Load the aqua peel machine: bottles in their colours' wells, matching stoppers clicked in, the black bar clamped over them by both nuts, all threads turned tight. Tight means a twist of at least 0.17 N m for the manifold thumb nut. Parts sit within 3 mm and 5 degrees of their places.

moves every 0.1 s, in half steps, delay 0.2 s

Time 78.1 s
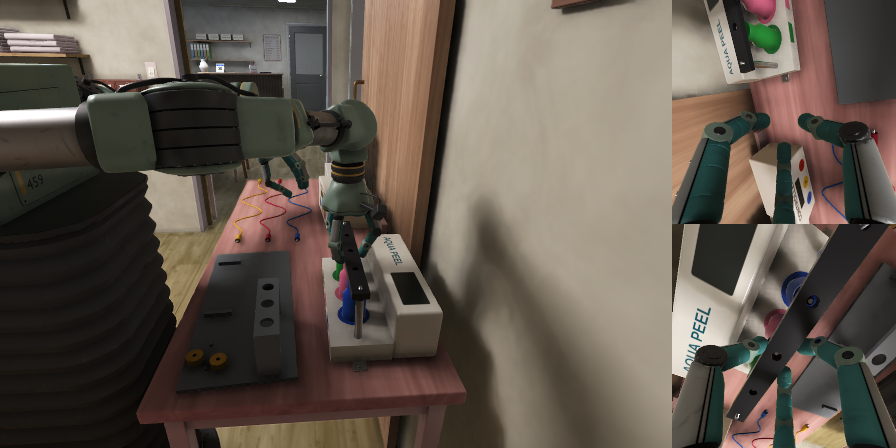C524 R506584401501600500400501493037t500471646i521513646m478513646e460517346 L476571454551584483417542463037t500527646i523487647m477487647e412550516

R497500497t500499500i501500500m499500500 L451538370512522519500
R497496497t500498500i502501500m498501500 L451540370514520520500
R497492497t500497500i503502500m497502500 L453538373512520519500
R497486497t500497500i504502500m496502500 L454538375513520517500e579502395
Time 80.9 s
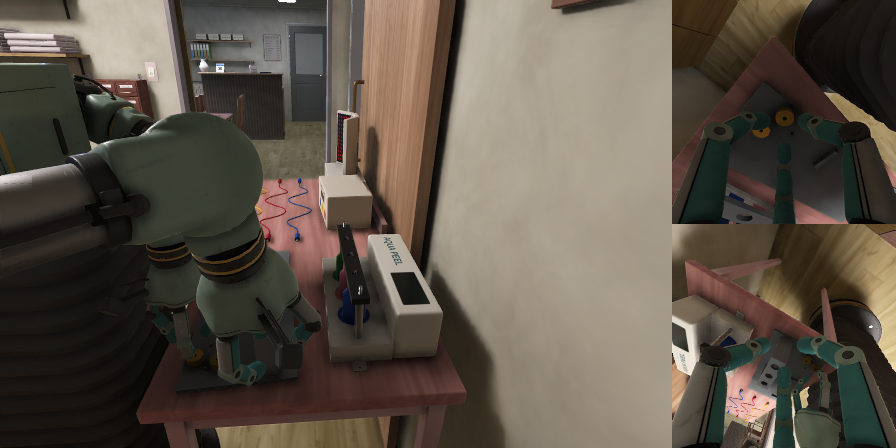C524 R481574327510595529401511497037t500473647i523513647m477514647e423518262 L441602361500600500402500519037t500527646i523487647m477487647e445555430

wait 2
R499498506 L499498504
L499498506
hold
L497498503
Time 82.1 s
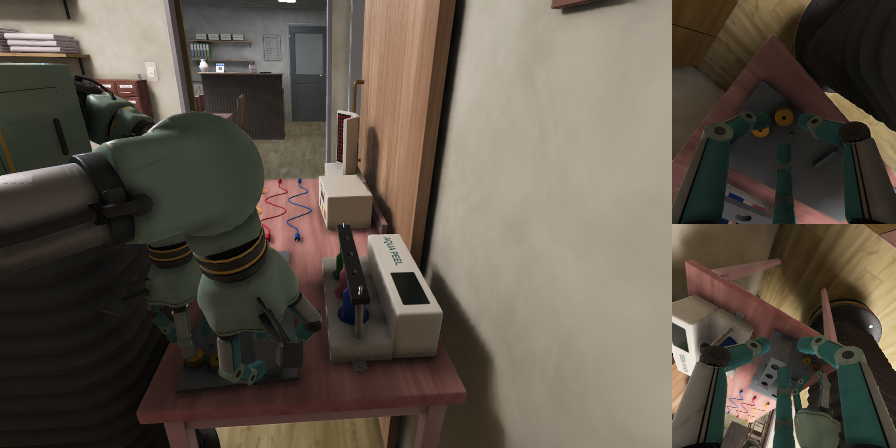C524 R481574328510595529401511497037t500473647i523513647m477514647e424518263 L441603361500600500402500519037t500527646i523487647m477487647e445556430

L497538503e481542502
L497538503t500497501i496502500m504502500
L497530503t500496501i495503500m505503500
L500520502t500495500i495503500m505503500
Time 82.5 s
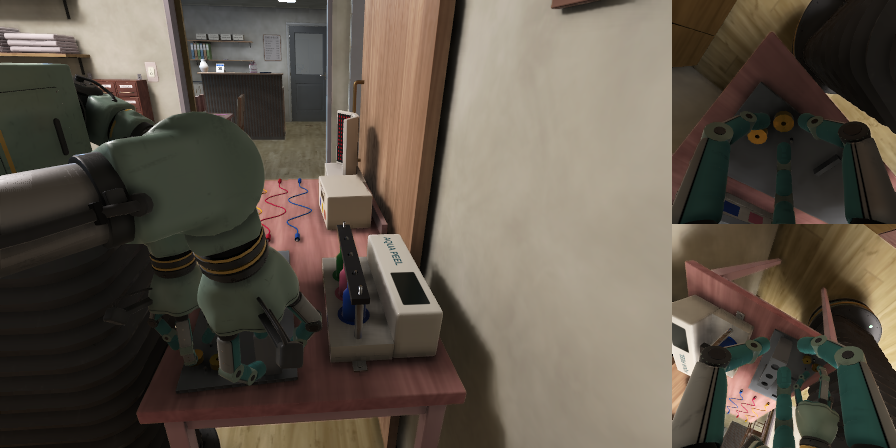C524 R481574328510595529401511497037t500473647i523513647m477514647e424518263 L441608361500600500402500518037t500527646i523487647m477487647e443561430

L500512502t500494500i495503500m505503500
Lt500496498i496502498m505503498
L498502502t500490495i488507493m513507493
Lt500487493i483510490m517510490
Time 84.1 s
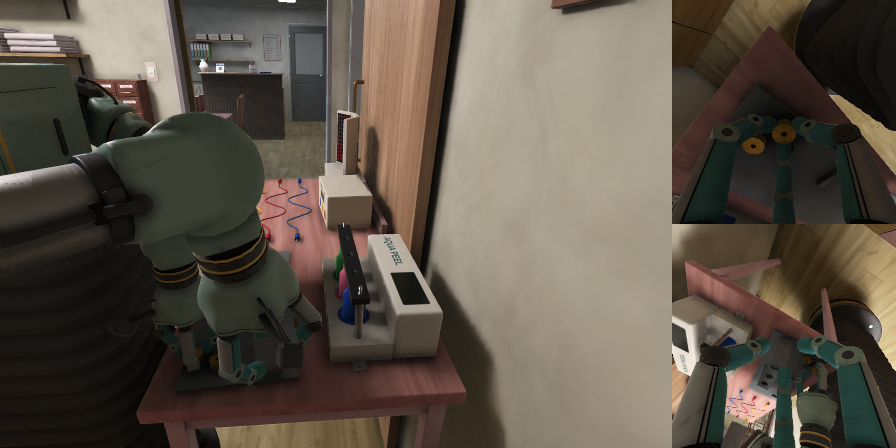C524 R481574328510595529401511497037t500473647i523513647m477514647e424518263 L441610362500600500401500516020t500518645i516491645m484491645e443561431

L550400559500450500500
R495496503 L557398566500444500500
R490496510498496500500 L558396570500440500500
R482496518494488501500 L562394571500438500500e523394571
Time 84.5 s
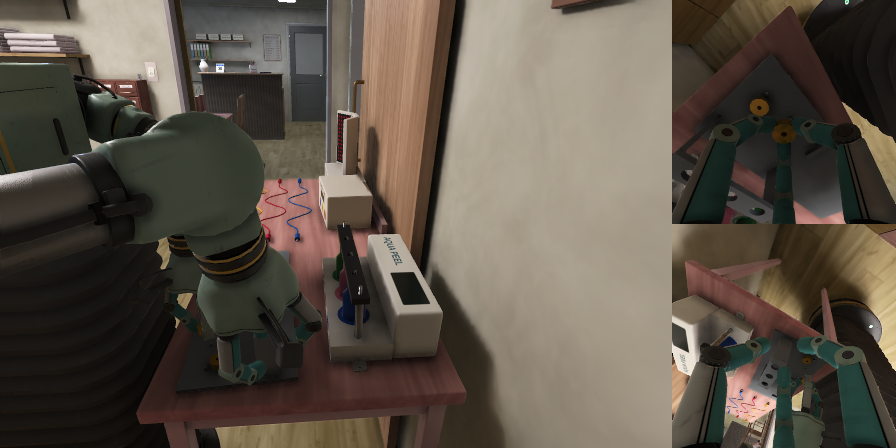C524 R481574328510595529401511497037t500473647i523513647m477514647e424518263 L448597369500600501400500495020t500518645i516491645m484491645e449547440

R465496539488476499500 L562396571500438500500
R448496560482462500500 L562406571500440500500e507396567
R431496579476450499500 L564424578500440500500
R420496591471442500500 L571440586500442500500e492406570
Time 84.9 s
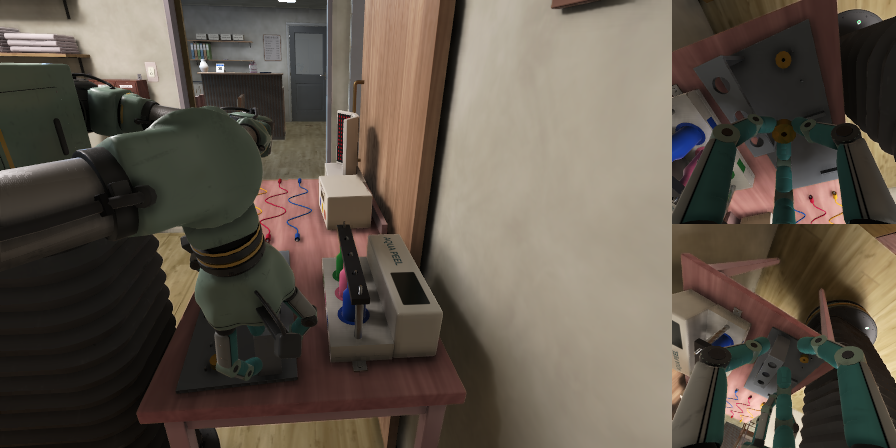C524 R478574331508596526401511489037t500473647i523513647m477514647e426517265 L458581380500600500407500462020t500518645i516491645m484491645e453530451

R412502597469438501500e575466576 L578462591500442500500
R411510597469438501500 L583478597500442500500
R421526587473444500500 L586488599500442500500
R432548573479456501500 L590498602500442498500
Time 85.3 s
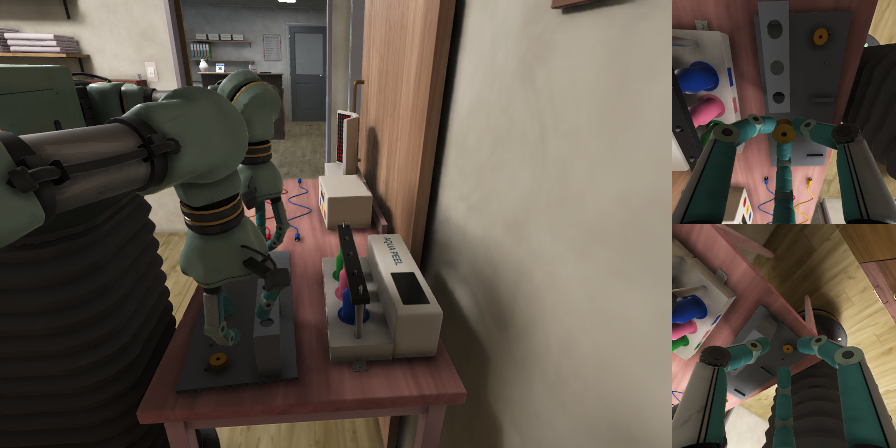C524 R465575344502599512409507458037t500473647i523513647m477514647e437512275 L470572393499600500425500434020t500518645i516491645m484491645e451517462

R449580554487470501500 L588506602500450498500
R460598540494484501500 L586506599500460498500e489516541
R471610528498492500500 L588508602500474500500e491526533
R477604521 L589512604500484500500e495532521
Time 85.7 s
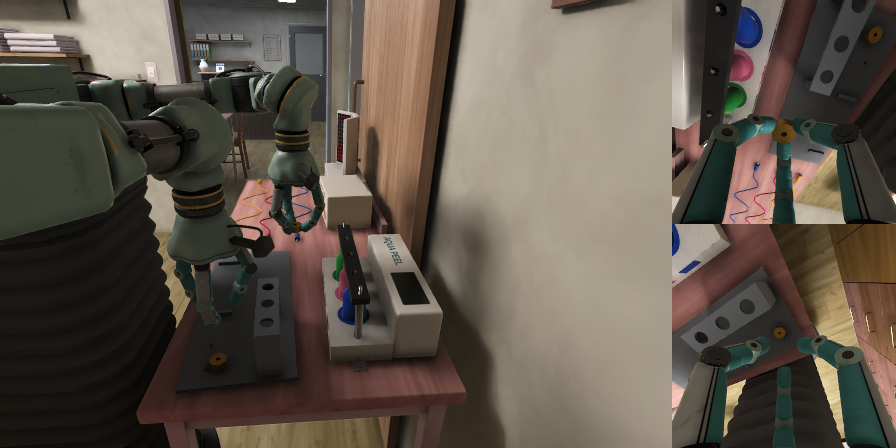C524 R455583355500600501422500437037t500473647i523513647m477514647e446515287 L484572409500600500448500415020t500518645i516491645m484491645e449516471

R482582514 L584512599
R487556511 L572512588
R492530506 L554506568
R495512503 L537504547
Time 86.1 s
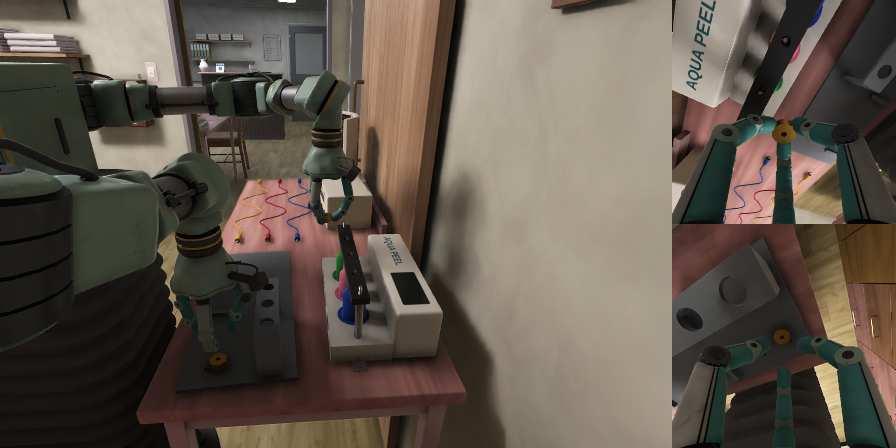C524 R452599359500600500424500435037t500473647i523513647m477514647e449525291 L499574425499600500456499410020t500518645i516491645m484491645e448520475

L521500525
hold
hold
hold
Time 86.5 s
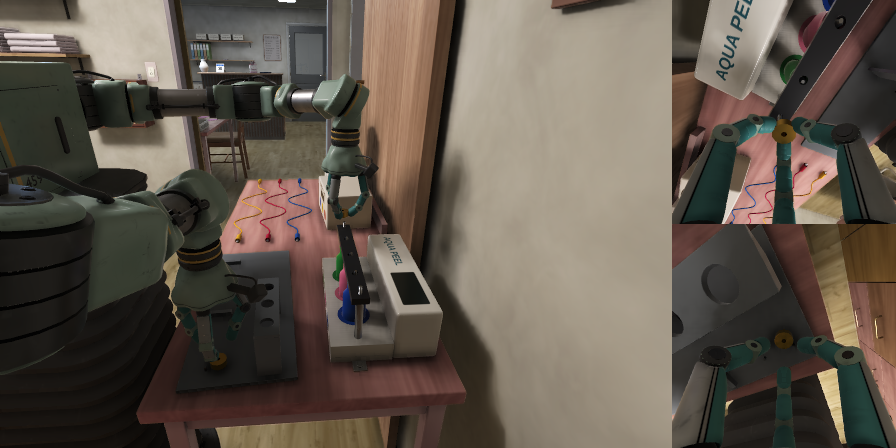C524 R451602359500600500424500435037t500473647i523513647m477514647e449526291 L505575433499600500456499410020t500518645i516491645m484491645e448521474

hold
R500504502
R500512500
R498524500
R498534500
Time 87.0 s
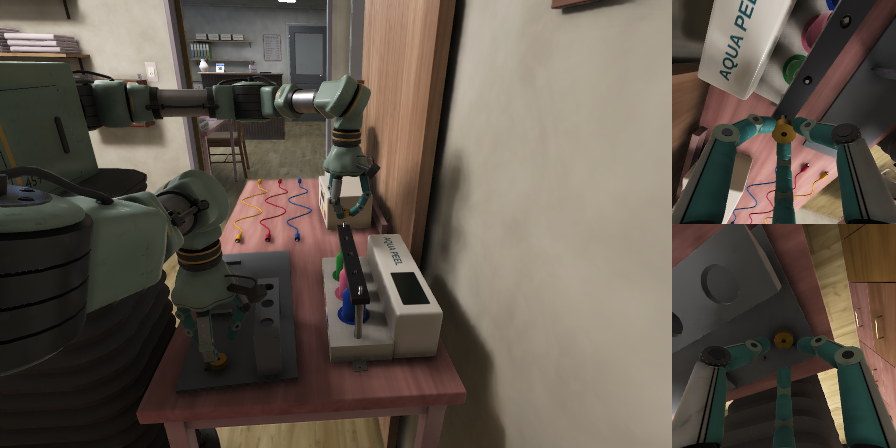C524 R452603359500600500424500436037t500473647i523513647m477514647e449527291 L505575433500600500456500410020t500518645i516491645m484491645e448521474

R498540500
R498540502t500505500i496498500m504498500
R498530502t500506500m505497500 L498496502
R498520502t500506500i496498500
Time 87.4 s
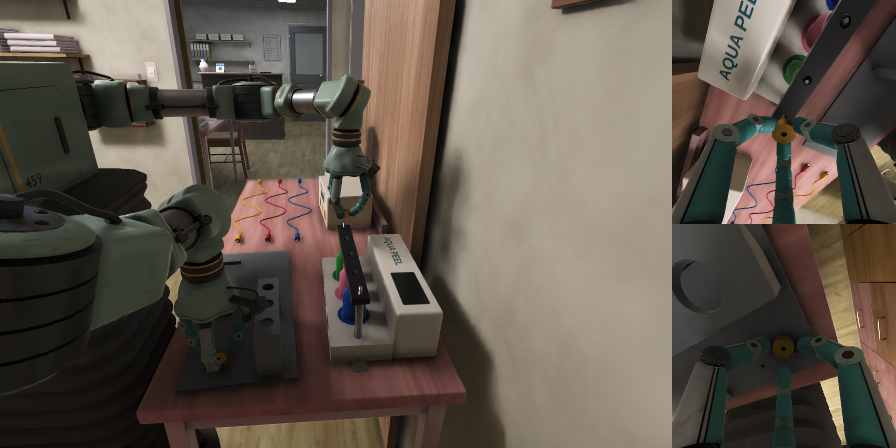C524 R452609359500600500424500436036t500474647i522513647m477513647e449530292 L505575433500600500456500410020t500518645i516491645m484491645e448521474

R498510500t500505500i496498500m505497500
R498506500t500504498i496498498m504498498
Rt500510495i488493494m513493493
R498502500t500516492i482489489m520489488 Li474514483m526516482
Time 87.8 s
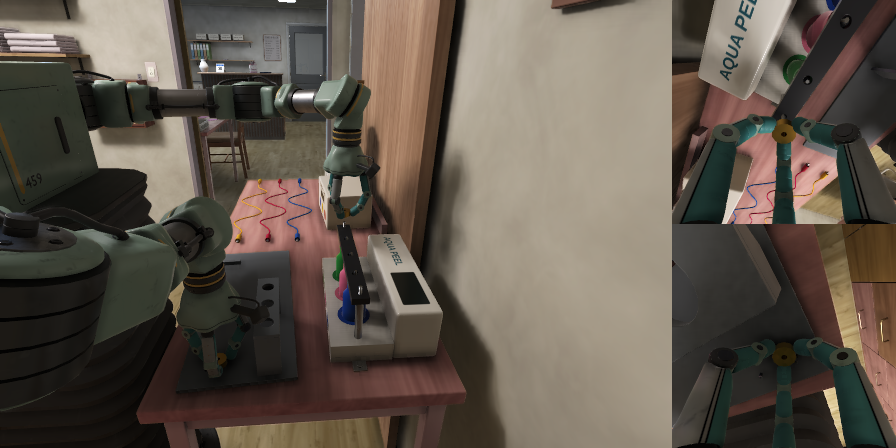C524 R452612359500600500424500435025t500480647i518510646m482511647e449532292 L506575433500600500456500410020t500518645i516491645m484491645e448521474

Rt500512494i485492492m516491491
Rt500513494i483491491m517489491
Rt500513494i482492491
Rt500516492i479490488m521487488
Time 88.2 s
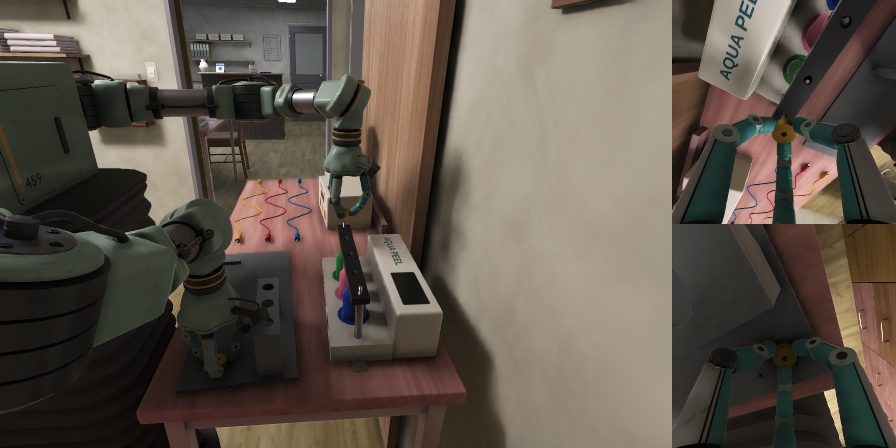C524 R452612359500600500424500436022t500482646i517509645m483511646e449533292 L506575433500600500456500410020t500518645i516491645m484491645e448521474

Rt500518491i476488486m523485485
Rt500516492i478489488m521486487
R498496502t500513494i482492491m518489490
R498490502m518489490
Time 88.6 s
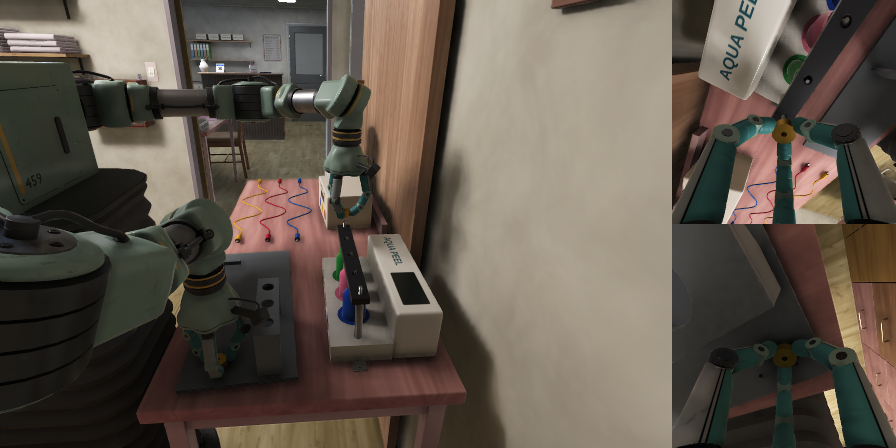C524 R452612359500600500424500436022t500482646i517509645m483510646e449533292 L506575433500600500456500410020t500518645i516491645m484491645e448521474

R498474502500496500500i482493491
R498450500500490500500
R498420500500478500500
R498390500500464500500
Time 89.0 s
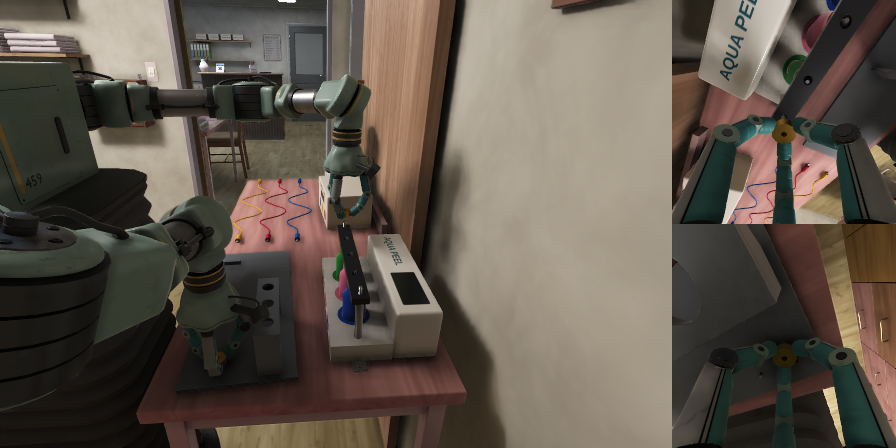C524 R452610359500600500425500434022t500482646i517509645m483510646e449531292 L506575433500600500456500410020t500518645i516491645m484491645e448521474

R498368502500450500500t500512494i483493491m517490490
R498356502498442500500t500514493i481491490m520488489
R505360503500436500500t500516492i479490488m522487487
R520372504500436500500t500518491i476489486m524486485
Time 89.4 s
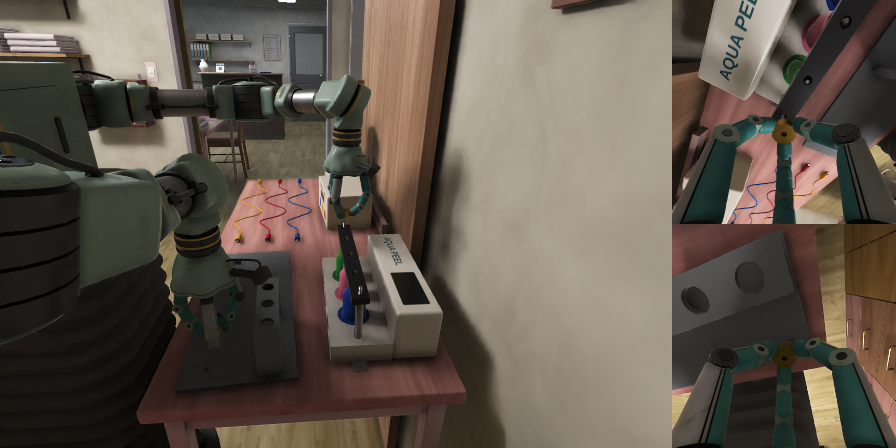C524 R452591359500600500442500419022t500482646i517509645m483510646e449517291 L506575433500600500456500410020t500518645i516491645m484491645e448521474

R543398508500436500500
R569426513500438500500
R595456517500438500500t500517491i477489486
R618478523500438500500
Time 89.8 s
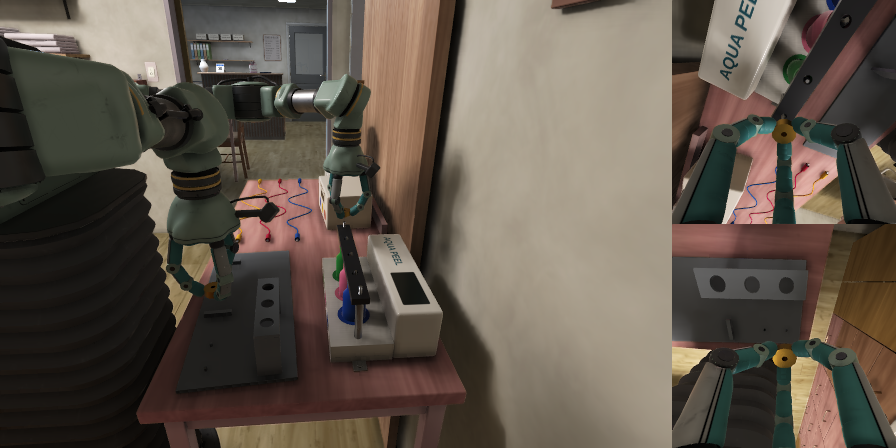C524 R457573360500600500473500404021t500483646i516509645m483510646e447503292 L505575433500600500456500410020t500518645i516491645m484491645e448521474

R634490524500436500500
R642496526500436500500
R644498526500434500500i477490487
R644502526500434498500 Li475515483m527514482
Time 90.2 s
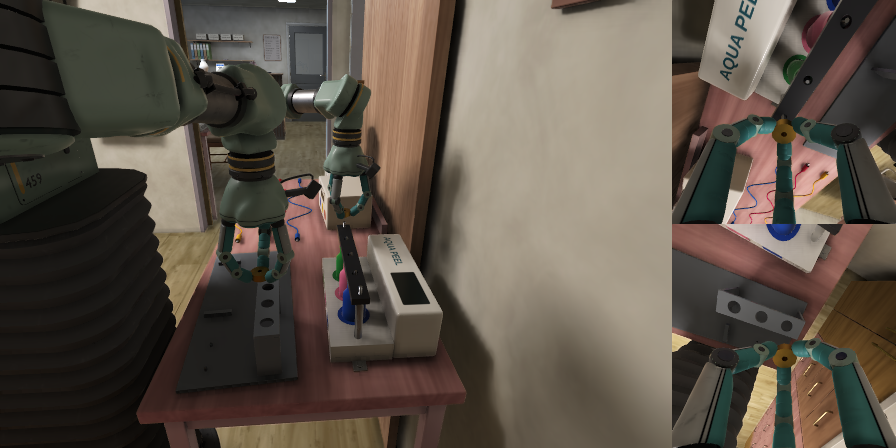C524 R477571364499600500507500400021t500483646i516509645m483510646e451500300 L506575433500600500456500410020t500518645i516491645m484491645e448521474

R636506525500436498500
R624512522500440498500
R601514517500450498500
R573516512500464498500
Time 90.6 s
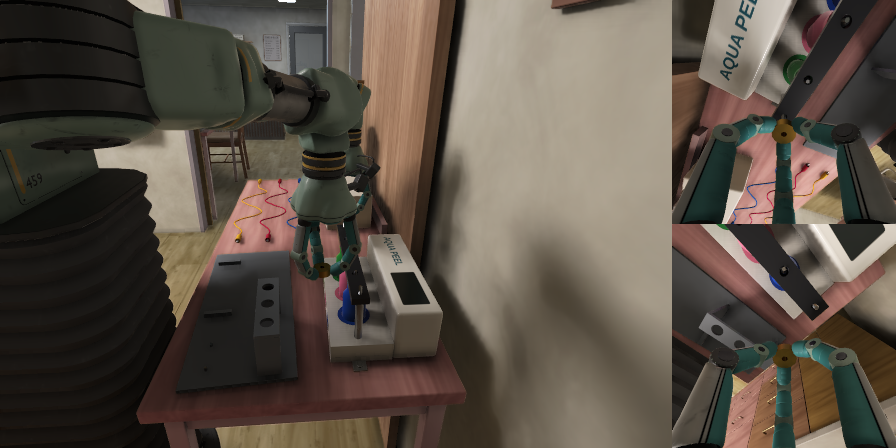C524 R500572368498600500541501409022t500483646i516510645m483510646e456501314 L506575433500600500456500410020t500518645i516491645m485491645e448521474

R543512508500476498500
R520506504
hold
hold
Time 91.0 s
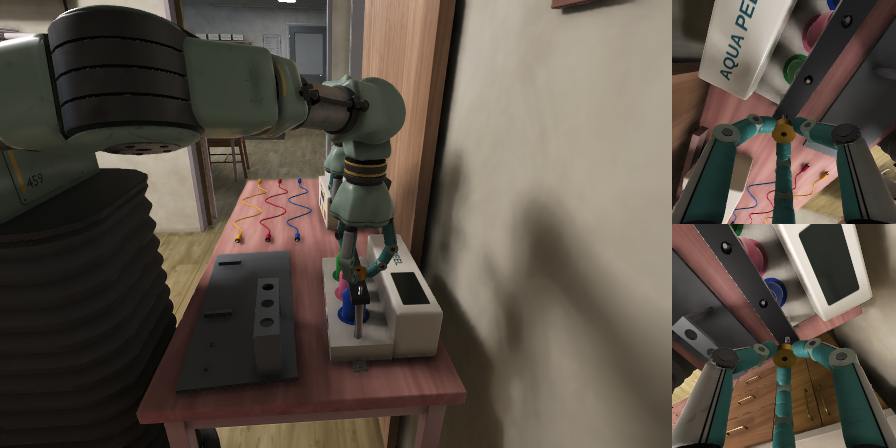C524 R510575370499600500556501417022t500483646i516510645m483510646e458504322 L506575433500600500456500410020t500518645i516491645m485491645e448521474

hold
R498498500500500498500
hold
L496498499i474514483m526516482
R496500499498500500500 L496500499
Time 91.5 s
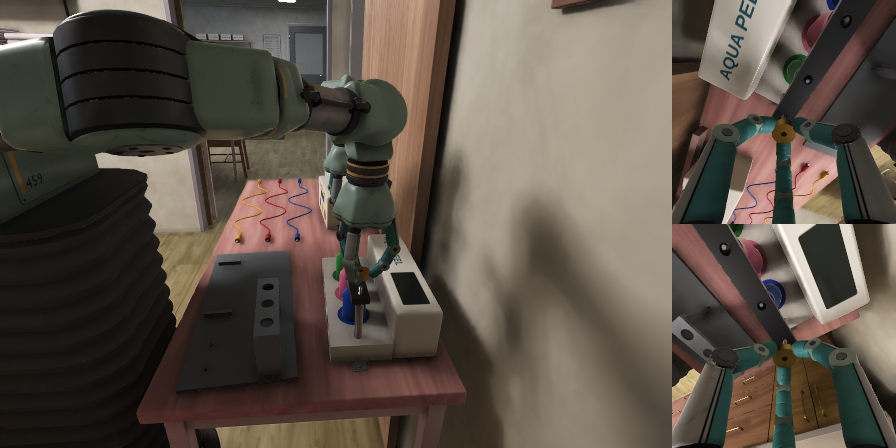C524 R511575370499600500557501418022t500483646i516510645m483510646e458504322 L506575433500600500456500410020t500518645i516491645m485491645e448521474

R496502499 L496504499
R496506499496500499500t500516492i477490487m524487485 L498510502500500498500
R498510502494500499500 L498514502
R498514502 L498518502
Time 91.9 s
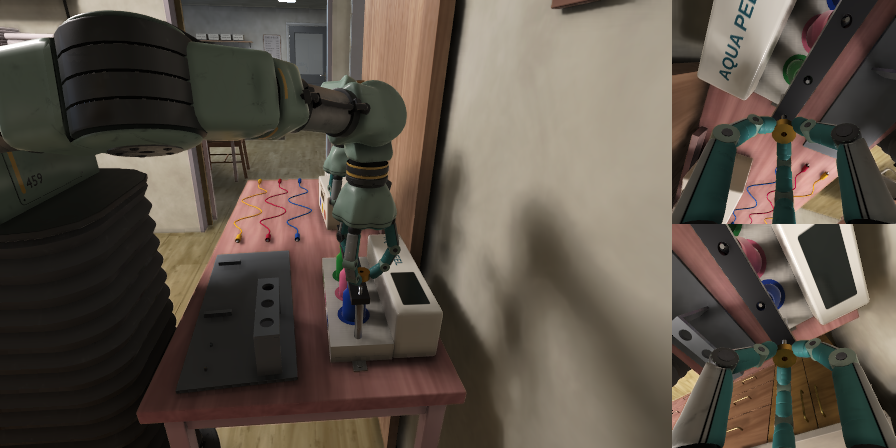C524 R510575370500600500557500418022t500483646i516510645m483510646e459505323 L506576433500600500456500410020t500518645i516491645m484491645e448522474

R498516502494500499500 L496518499502500498500
R498516500 L496516499
R498514500 L496512499
R496512499 L496508499
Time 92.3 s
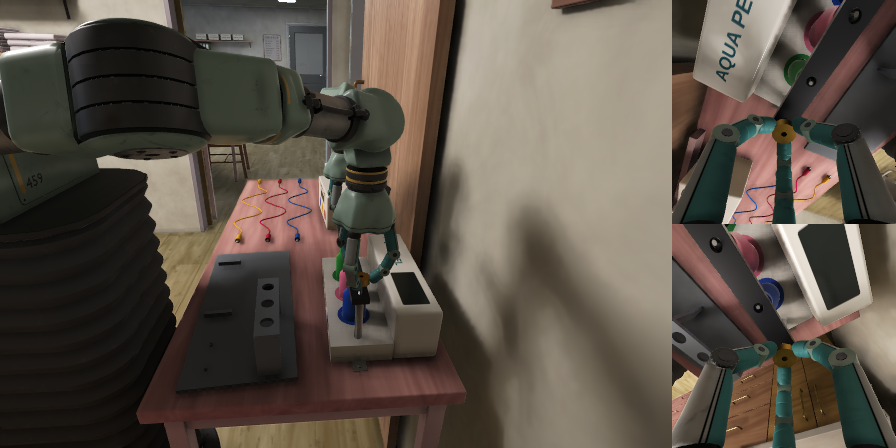C524 R511578370500600497557497418022t500483646i516510645m483510646e459506325 L506579433500600501456501410020t500518645i516491645m484491645e448524475

R498510500 L496506499
R498508500
R498506500
hold
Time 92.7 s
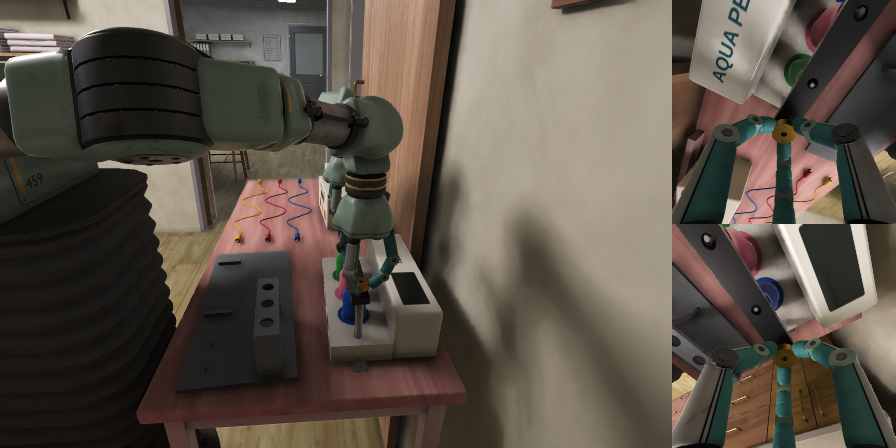C524 R511581370500600496557497418022t500483646i516510645m483510646e459507325 L506581433501600501456501410020t500518645i516491645m485491645e448525475

hold
R498498500500524498500 L496498499500524500500i474515482
R498498500500552498500 L498498500500550500500
R500498498500592498500 L498498500500590500500
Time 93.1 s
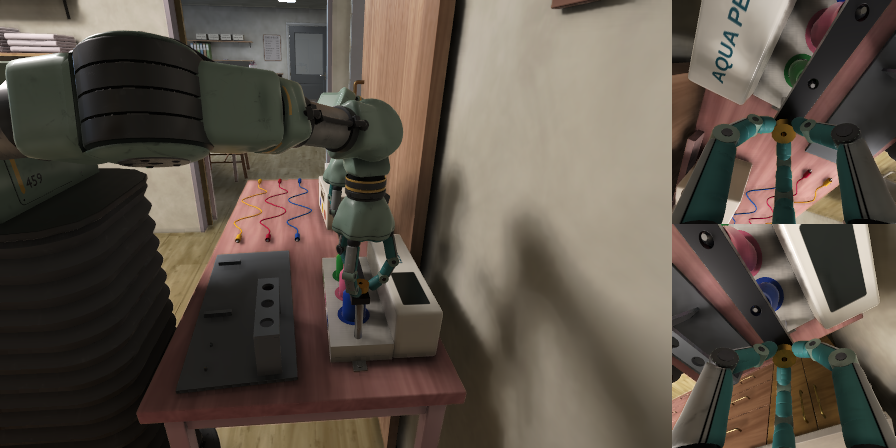C524 R511581370500600496555497417021t500483646i516510645m482510646e459507325 L506581433501600501455501411020t500518645i516491645m485491645e448525475

R500500498500622500500 L498498500500618500500
R500500498500644500500 L498498500500640500500i474516482m527515481e501540488
R501500496500652500500 L498498500500648500500
R501500496500656500500 L498498500500650500500
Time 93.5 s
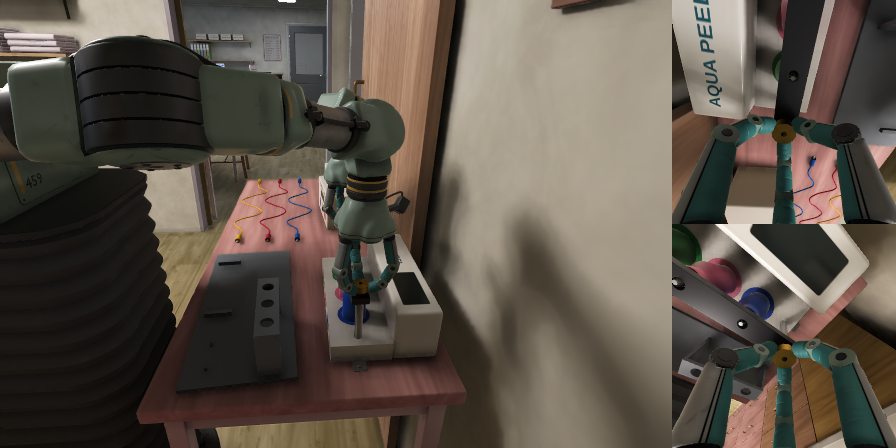C524 R511581370499600497501497400021t500483646i516510645m483511646e460509325 L506581433501600500414501448020t500518645i516491645m484491645e448528474

R499500496500656500500 L498498500500650500500
R499500496500656500500 L498498500500650500500
R497500495500656500500 L498498500500652500500e501536478
R497500495500656500500 L498498500500652500500
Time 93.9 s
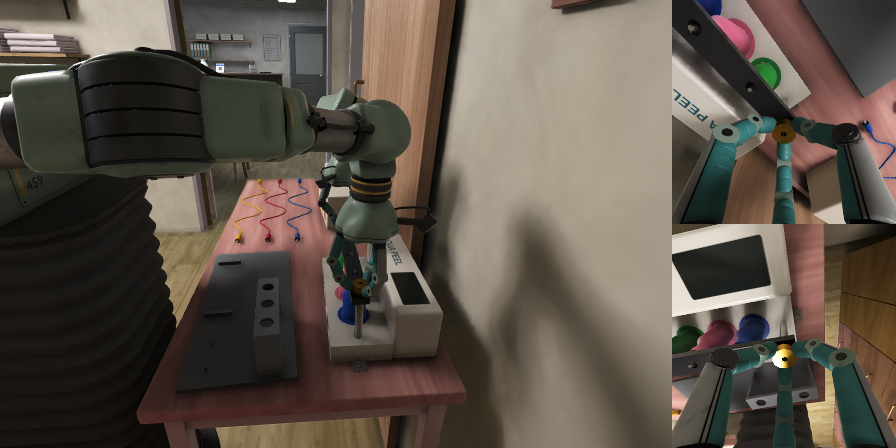C524 R511581370496600499426497433021t500483646i516510645m483511646e460511324 L506581433501600499404501528020t500518645i516491645m484491645e448534473

R495500495500656500500 L498498498500652500500
R495500495500656500500 L498498498500650500500
R495500495500656500500 L498498498500650500500e503528470
R493500496500656500500 L497498497500650500500
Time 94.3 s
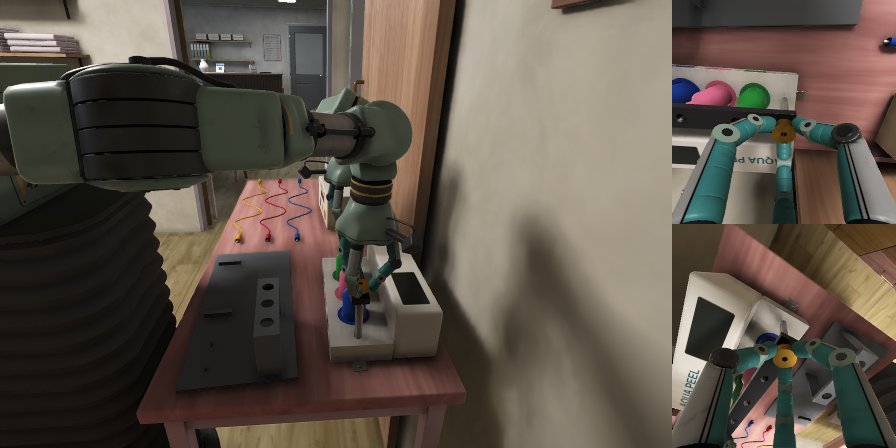C524 R511581369497600502401497512021t500483646i516510645m483511646e459513321 L506581433500600499456501590020t500518645i516491645m485491645e448539470

R493500496500656500500t499515493i478491488m523485485 L497498497500652498500e503518478
R492500498500654500500 L497498497500652498500e503506486
R492500498502654502500 L497498497500652498500e502500490
R492500500502654500500 L496498499500650500500t500479489i472515481
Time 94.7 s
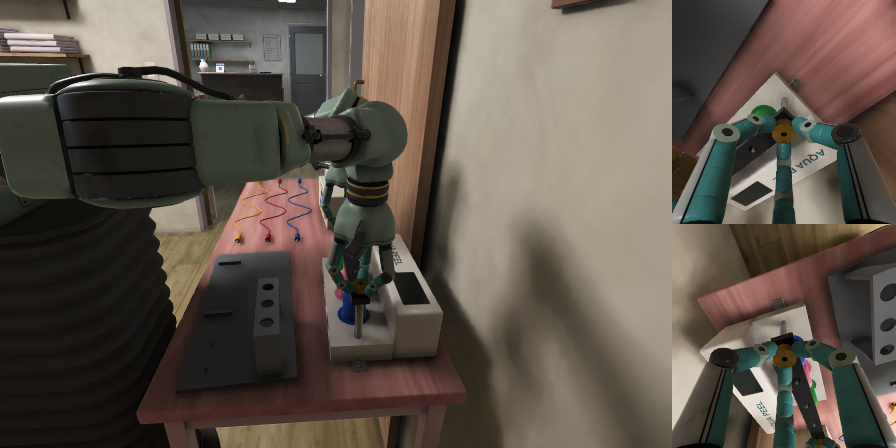C524 R511581369500600503444497583021t500483646i516510645m483511646e459515318 L506581433499600499537501593020t500519645i516491645m485491645e448542468

R494500501502656500500 L496498499500650500500e502500490
R493500503500656500500 L496498499500650500500e502500492
R493502503500652502500 L496498499500646500500
R495500503500626500500 L496498499500622500500e500504492
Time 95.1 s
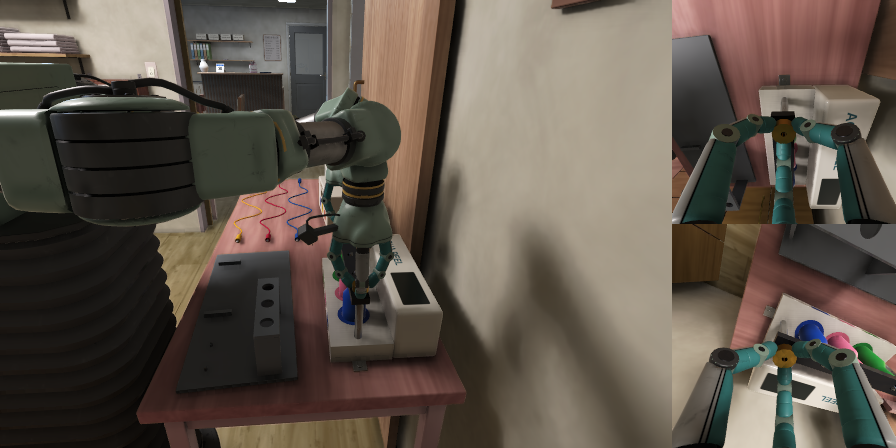C524 R510581369503600503525496597021t500483646i516510645m483511646e459517317 L506581433499600500593501536020t500518645i516491645m485491645e448542468

R496500501500596500500 L496498499500594500500e501500494
R496500501500572500500i479491488m522486486 L496498499500572500500
R496500501502562500500 L496498499500560500500
R495500503500558500500t499514493i480491489e503534513 L496498499500556500500e501500494
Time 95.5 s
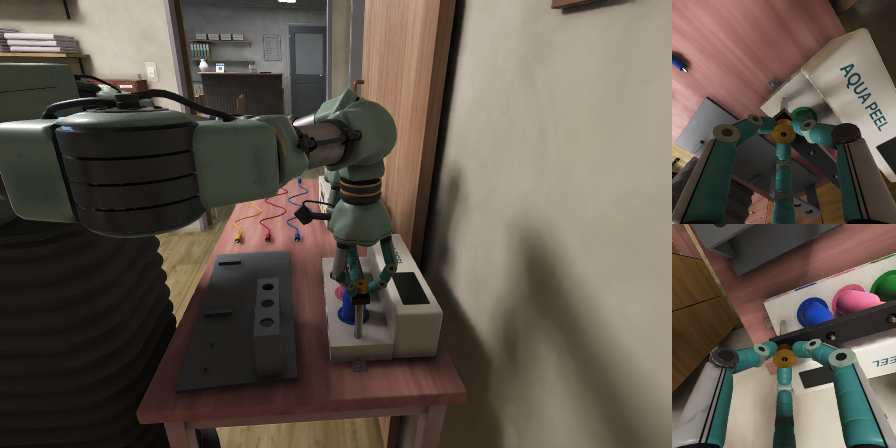C524 R510581369504600501576497565021t500483646i516510645m483511646e459519317 L506581433499600501597501477020t500518645i516490645m485491645e448541468

R497502503500558500500t500507497i490496495m511493494e500572518 L496498499500570500500
R497502503500560500500t500499500i500500501m500500501e500606529 L496498499500592500500e501498496
R498502502502550500500t500498500i501501500m499501500e497606532 L496498499500616500500
R496502499502512500500t500498500i502502500m498501500 L496498499500634500500
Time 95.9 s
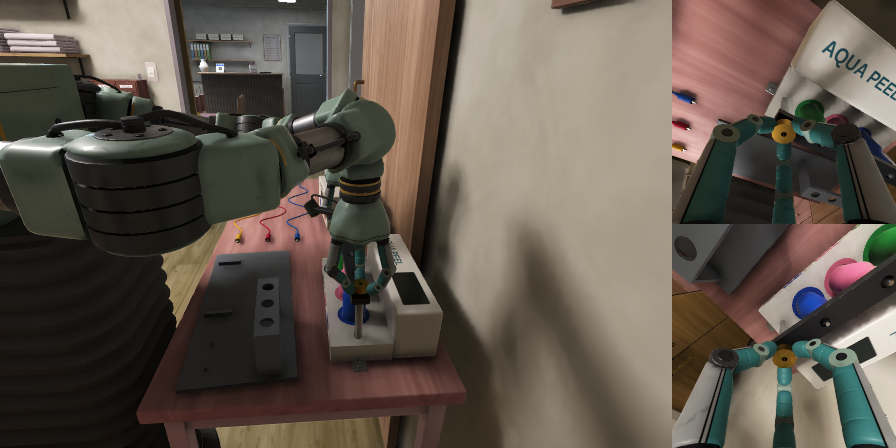C524 R510581370504600499593496537023t500482646i516510646m482511646e459527319 L506581433499600501582501443020t500518645i516490645m485491645e448542468

R496500499500462500500t500497499i503502499m497501499 L496498499500634500500t500488494i483511490m517510490
R496496499500410500500t500497500i503502500 L496498499500618500500t500498499i497502499m503502499
R496496499500376500500i502501500m498501500 L496498499500580500500t500501500i501500500m499500500
R498496498500358500500 L496498499500524500500t500502500i502499500m499499500
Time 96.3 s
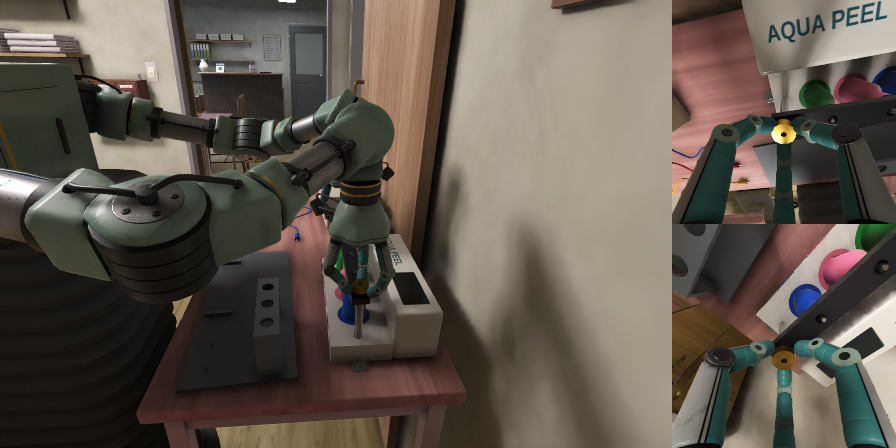C524 R510582370504600500590497544030t500478646i519512645m479513646e459535320 L506581433500600501526501403022t500519645i516490646m484491646e448544466

R498498498500352500500t500498500i501500500 L496498501500466500500t500503500i503499500m498498500
R498498500500350500500t500497501i502500501 L496498501500412500500t500503500
R498496500498350500500 L496496501500376500500t500501500
R498496500498350500500i502500501 L496496501500358500500t500501500i502499500m498499500
